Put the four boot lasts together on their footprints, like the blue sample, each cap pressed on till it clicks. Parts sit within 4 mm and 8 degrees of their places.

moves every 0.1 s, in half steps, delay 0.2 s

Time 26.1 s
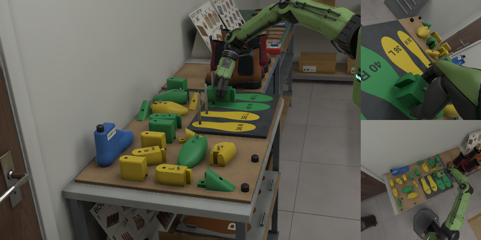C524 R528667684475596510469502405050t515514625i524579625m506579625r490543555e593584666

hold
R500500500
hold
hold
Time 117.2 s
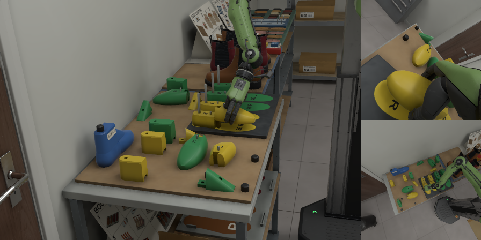C524 R534666628471595513463501407067t516506625i524588625m506588625r490543556e549565694

R500500500t502547488i498476498m500476495
R500508500t502548488e500508498
R500524500e499522496
R500538500e500538498
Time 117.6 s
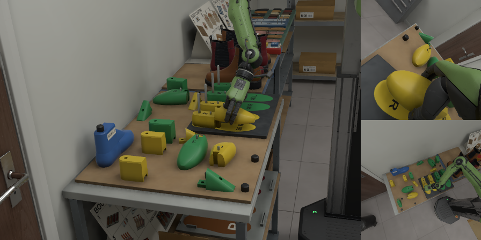C524 R534667628472595513463501407067t516506625i524588625m507588625r490543556e549566694

R500542498t502546489i498477498e500542498
R500534498e499534496
R500518498t502544490i499478498m499478496e500520500
R500508502e500508502
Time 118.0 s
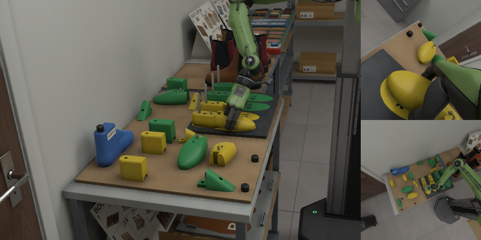C524 R534675627471595512462501407066t515506624i523586625m506588625r490543556e549574694

hold
hold
hold
R499508504t503539494i500483500m500482497
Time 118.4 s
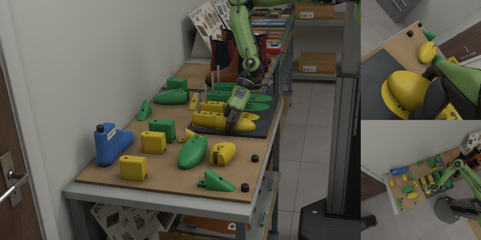C524 R534675627471595511462499407067t515505624i523586625m506587625r490543556e550575695

Rt501517499i500493500m500492499
Rt500499500i500501500m500501500
Rt500499500i500502500m500502500
Rt500499500i501504500m500504500
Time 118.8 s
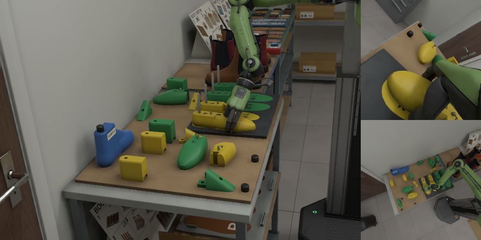C524 R534675627471595511463499407069t514502624i522586625m506587625r490543556e550576695

Rt501499500i501506501m500505500
Rt501493500i502514501m500510500r500498504
Rt502490500i503517501m500511500r500499505
Rt501493500i504520499m501506500r500499505
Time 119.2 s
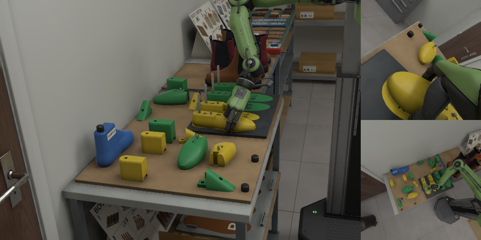C524 R534675627471595511463499407077t514497624i521585625m506594625r490543557e550576695

Rt501500500i505525496r500499505
Rt500503501r500499504
Rt500503500i500498500r500499504
Rt499504501i499492502
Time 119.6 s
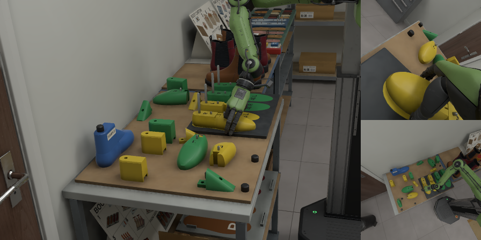C524 R533676627471595512463500407096t515491624i525609623m506600625r490541563e550575695

Ri499492502
Rt500501500
hold
hold
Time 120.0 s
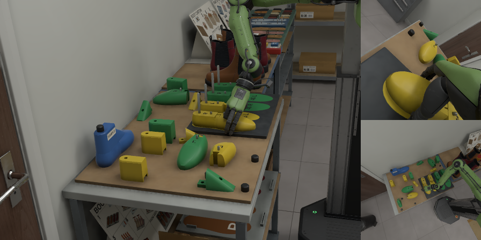C524 R534676628471595512463501407090t515494625i524600626m507600625r490540566e550575694

R502498500
R500488500e500486498
R500472500e500470500
R500454500e497452493
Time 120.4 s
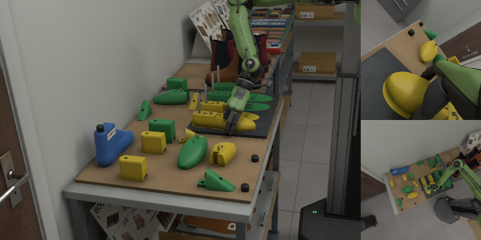C524 R534675627471595513463501407090t515494624i524599626m507600625r490540566e549573694

R502444502e495442485
R500442502e495442485
R500446502e497448493
R499448504e500454498
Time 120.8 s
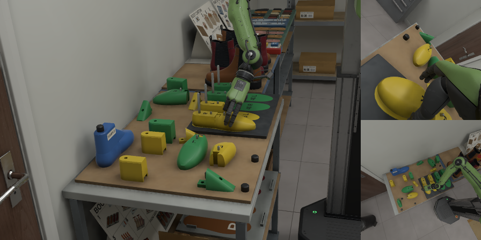C524 R534664627471595514462502408090t515494624i524599626m507600625r490540566e549562692

R499452504e501458504
R501464504e508474521
R501480504e508488519
hold
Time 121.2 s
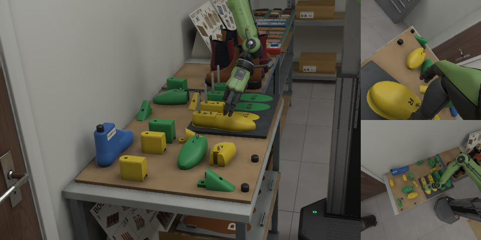C524 R534655627471595513462501407090t515494624i524599626m507600625r490540566e549554693

hold
hold
hold
hold
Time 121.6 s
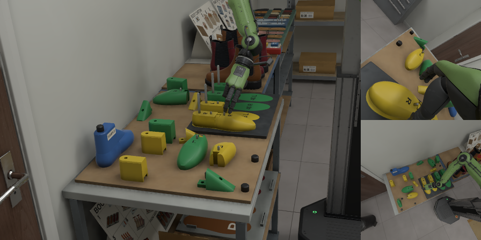C524 R533655628472595513463501407090t515494624i524599626m507600625r490540566e549553694

B500500492
B500500476
B500500459
B500500454
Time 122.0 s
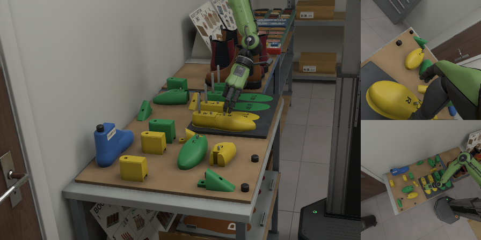C524 R532655631472595513460501408090t515494624i524599626m507600625r490540566e550553697

R501500504 B500500463
B500500481
R501498496
hold
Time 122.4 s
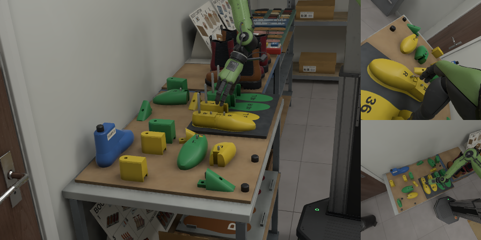C524 R529655648473595516451501413090t515494624i524599626m507600625r490540566e553554711

hold
hold
hold
hold
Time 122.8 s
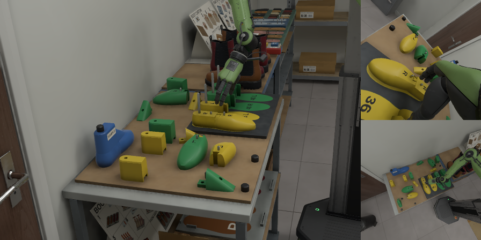C524 R529655646473595516451501413090t515494624i524599626m507600625r490540566e553553710

hold
R486492491505492503500t500496500i500503500m500503500
R466484482511482506500
R440480475512476508500
